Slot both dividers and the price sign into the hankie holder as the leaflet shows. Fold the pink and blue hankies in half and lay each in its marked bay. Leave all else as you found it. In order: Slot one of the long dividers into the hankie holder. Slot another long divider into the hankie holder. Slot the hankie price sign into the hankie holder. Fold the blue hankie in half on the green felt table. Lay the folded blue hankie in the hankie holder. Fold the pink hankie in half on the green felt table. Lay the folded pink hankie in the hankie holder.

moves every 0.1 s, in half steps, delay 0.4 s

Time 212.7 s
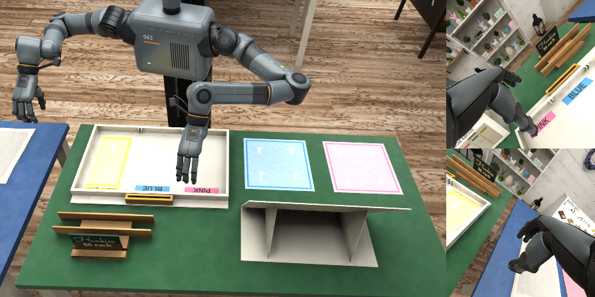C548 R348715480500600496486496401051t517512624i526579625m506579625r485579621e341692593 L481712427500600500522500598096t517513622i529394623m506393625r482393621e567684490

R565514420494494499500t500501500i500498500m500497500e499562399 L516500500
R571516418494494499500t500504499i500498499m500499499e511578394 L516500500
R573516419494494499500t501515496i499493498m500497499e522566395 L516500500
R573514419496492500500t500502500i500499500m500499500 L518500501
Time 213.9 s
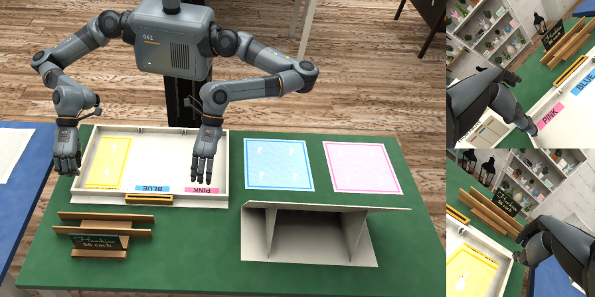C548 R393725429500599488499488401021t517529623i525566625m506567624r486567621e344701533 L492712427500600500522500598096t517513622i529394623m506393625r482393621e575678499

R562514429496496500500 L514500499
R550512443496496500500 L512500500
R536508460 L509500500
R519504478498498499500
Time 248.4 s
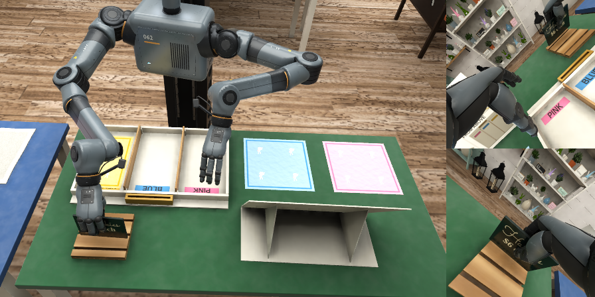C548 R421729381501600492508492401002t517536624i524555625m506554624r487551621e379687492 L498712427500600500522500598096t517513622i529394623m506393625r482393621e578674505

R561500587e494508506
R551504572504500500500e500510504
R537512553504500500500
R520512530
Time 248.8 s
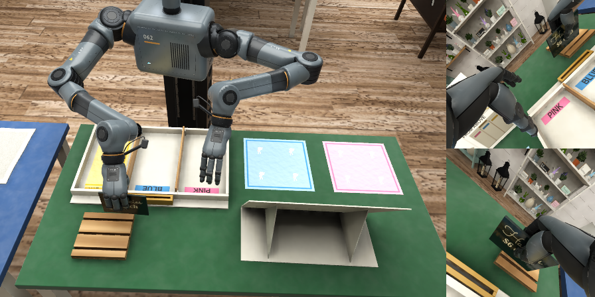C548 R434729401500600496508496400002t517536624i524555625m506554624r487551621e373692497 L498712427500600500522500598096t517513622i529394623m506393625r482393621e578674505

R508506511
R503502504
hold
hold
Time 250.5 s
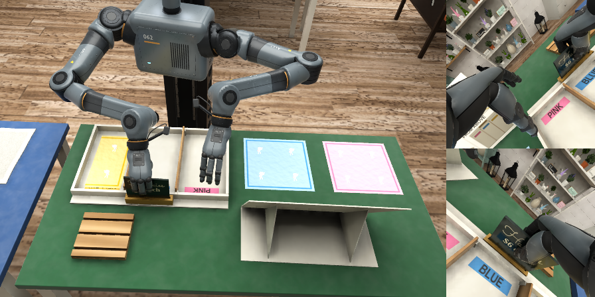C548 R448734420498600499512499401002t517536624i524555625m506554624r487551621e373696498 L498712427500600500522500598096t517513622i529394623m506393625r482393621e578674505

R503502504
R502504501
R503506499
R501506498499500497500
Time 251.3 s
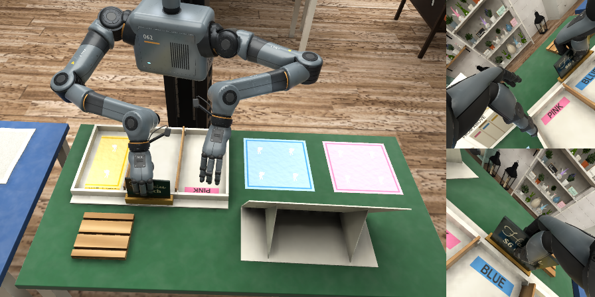C548 R449735420498600499511499401002t517536624i524555625m506554624r487551621e373697498 L498712427500600500522500598096t517513622i529394623m506393625r482393621e578674505

R499510502
R500510500
R500510500
R500508500
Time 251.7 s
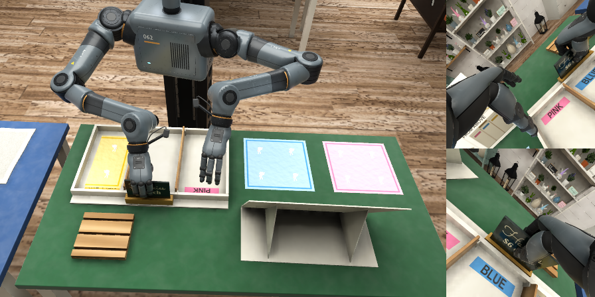C548 R448737419501600498511498401002t517536624i524555625m506554624r487551621e372698499 L498712427500600500522500598096t517513622i529394623m506393625r482393621e578674505

R500508500
R500510500
R499510502
R499508502501500498500r500499500
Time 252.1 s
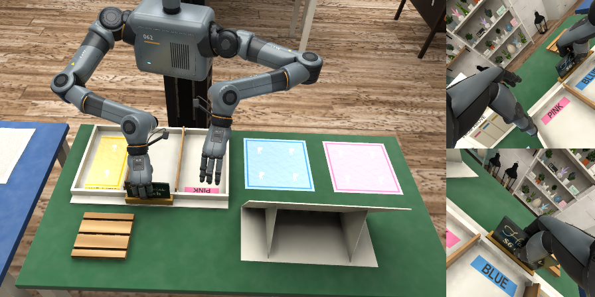C548 R448739420501600498511498401002t517536624i524555625m506554624r487551621e372699500 L498712427500600500522500598096t517513622i529394623m506393625r482393621e578674505

hold
hold
Rt501507498i500496499m500499500 Lt500495501i499505501m500506500r501506500
Rt500499500i500499500m500499500r500500499 Lt500489502i499511501m500511500r501511500
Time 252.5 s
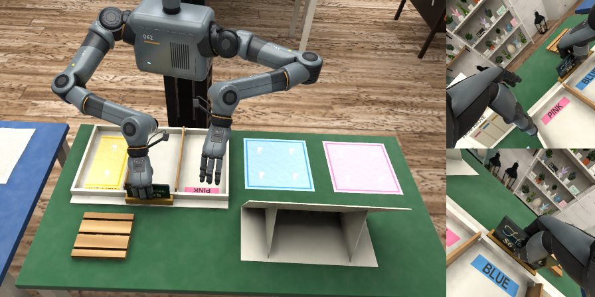C548 R448741420501600498511498401002t517536624i524555625m506554624r487551621e372700500 L498712427500600500522500598096t517513622i529394623m506393625r482393621e578674505

Ri500501500m500501500r500501500 Lt500490501i499511501m500512500r501512500
Rt500498500i500501500m500502500r500502500 Lt500488500i499512500m500512500r501512500
Rt500498500i500502500m500503500r500503500 Lt500489500i499512500m500512500r501512500
Rt500498500i500503500m500503500r500503500 Lt500488500i499511500m500512500r501512500
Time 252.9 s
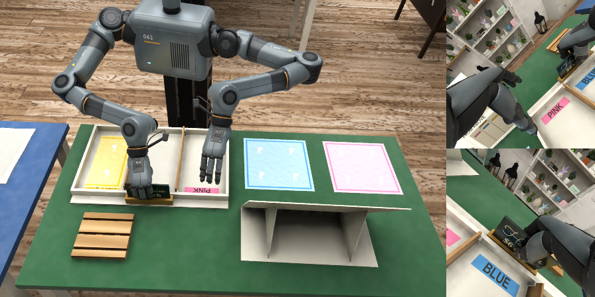C548 R448741420502600499511498401002t517536624i524556625m506554624r487551622e372700501 L498712427500600500522500598096t517510623i529398624m506397625r482397621e578674505

Rt500493500i501509499m500509500r499508499 Lt500487500i499511500m500512500r501512500
Rt500488500i501514500m500514501r499513500 Lt500493500i500502500m500501500r500505500
Rt500484500i502517500m500516501r499516500 Lt501481498i499509499m500504499r500504500
Rt500489500m500513500 Lt500499500i500503500m500503500
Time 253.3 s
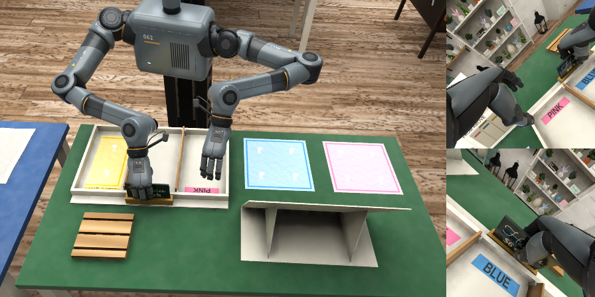C548 R448742420502600499511499401006t517534624i524557625m506556624r487553621e372700501 L498712427500600500522500598068t517496624i527412625m506411625r484411621e578674505

Rr499511500 Lt500494499i500506499
Lt499506500i500499500
Li500498500
hold
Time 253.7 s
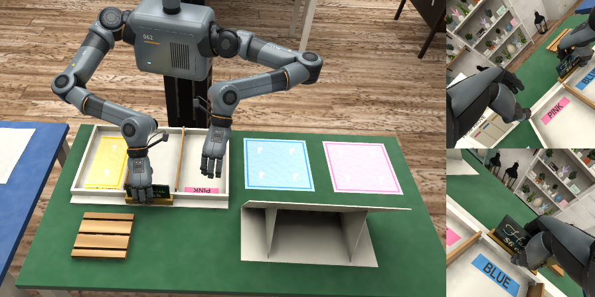C548 R448742420502600499511499401037t517520624i526574625m506572625r485569621e372700501 L498712427500600500522500598040t518479623i526424625m506420624r485422621e578674505

Lt500502501
hold
R500488500
R500468500
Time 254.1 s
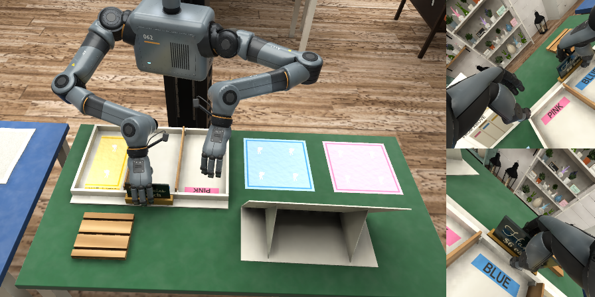C548 R448742420502600499511499401044t517516624i526577625m506577624r485577621e372700501 L498712427500600500522500598043t517483623i526424624m506423625r485423621e578674505

R500450500
R500440500e494470490
R491434504 L497500501
R477434512500504500500 L490500501
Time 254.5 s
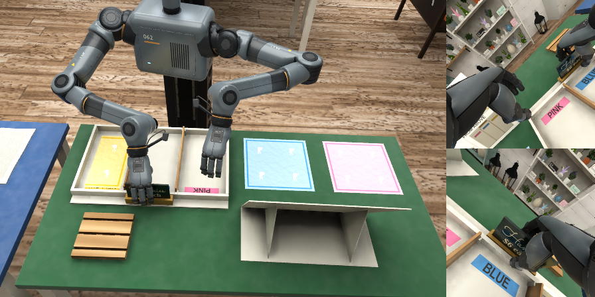C548 R448740420502600499511499401044t517516624i526577625m506577624r485577621e372700501 L498712427500600500522500598044t517484624i526423624m506423625r485423621e578674505

R452446524500508500500 L479498500
R429464533502512501500 L469498501
R413478541502516501500 L463498500
R409482543502516501500e436490549 L461498501
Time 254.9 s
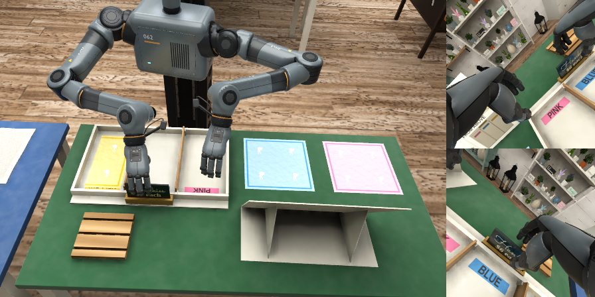C548 R447727420502600498511498401044t517516624i526577625m506577624r485577621e371695499 L498712427500600500522500598044t517484624i526423624m506423625r485423621e578674504

R409484543502516501500e436486554 L463500500
R409482543502514501500 L463500500
R411482544502514501500 L463498500
R409482543501516503500 L463498500
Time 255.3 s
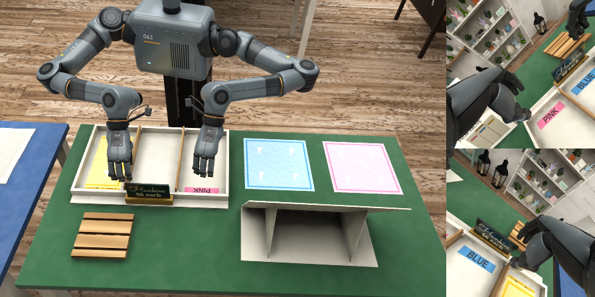C548 R432719428502600498501498400044t517516624i526577625m506577624r485577621e361693505 L491712427500600500522500598044t517484624i526423624m506423625r485423621e575678500

R412484543502516501500 L463500500
R416484540502514501500 L465500501
R429488533503512502500e464470560 L469500501
R446490527502510501500 L477498501
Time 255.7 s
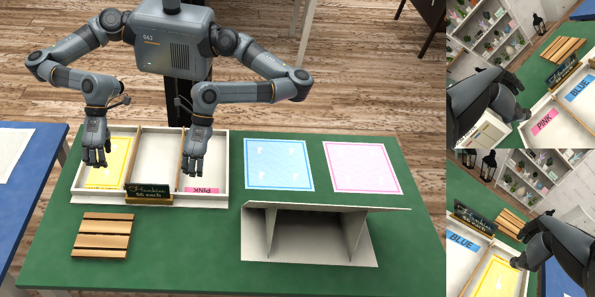C548 R412715437501600499490499400044t517516624i526577625m506577624r485577621e347690518 L483712427500600500522500598044t517484624i526423624m506423625r485423621e570683493

R468492516502506501500 L488500500
hold
hold
L501500498
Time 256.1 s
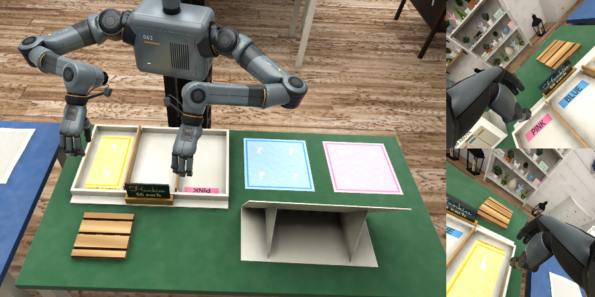C548 R395712445500600499480500402044t517516624i526577625m506577624r485577621e338685532 L476712427500600500522500598044t517484624i526423624m506423625r485423621e564686487

hold
Re496484503
Re493458505
Re491440509
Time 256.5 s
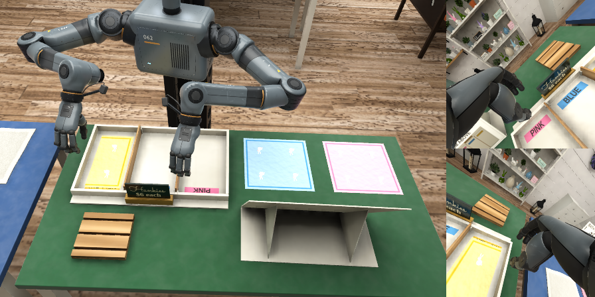C548 R393712446500600500479500402044t517516624i526577625m506577624r485577621e336683536 L475712427500600500522500598044t517484624i526423624m506423625r485423621e563687486

Re492436510
Re496440507
Re499442506
Re503446504
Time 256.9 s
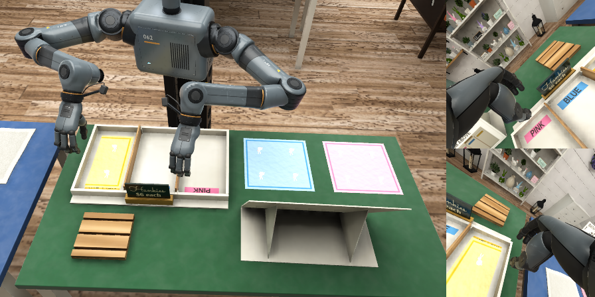C548 R393712446500600500479500402044t517516624i526577625m506577624r485577621e336679536 L475712427500600500522500598044t517484624i526423624m506423625r485423621e563686486

Re502454505
hold
Re501486503
hold
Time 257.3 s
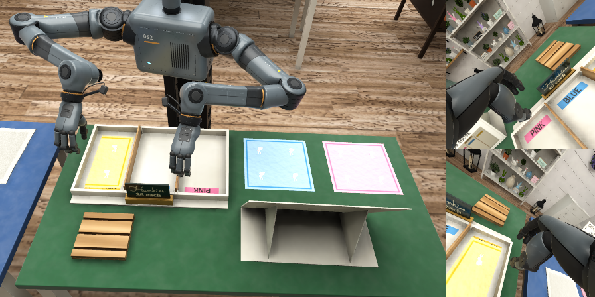C548 R393712446500600500479500402044t517516624i526577625m506577624r485577621e335666537 L475712427500600500522500598044t517484624i526423624m506423625r485423621e563686486

hold
hold
hold
B500500495
